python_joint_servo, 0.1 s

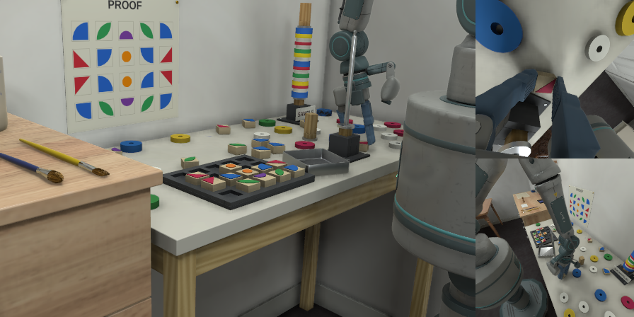R joints 32 48 117 -25 30 -113, 357 -265 29, -28 -7 -96, -92 -25 29, 32. Torso joints 229. Base. Camera -150 1013 348, 56 -78 -28, -80 -59 4
arm.servo_j([0.557, 0.832, 2.041, -0.441, 0.516, -1.979])
arm.gripper.move(0.032)
torso.move(0.229)
base.move(0.000, 0.000, 0.000)

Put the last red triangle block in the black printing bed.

arm.servo_j([0.556, 0.794, 2.049, -0.418, 0.543, -2.003])
arm.gripper.move(0.022)
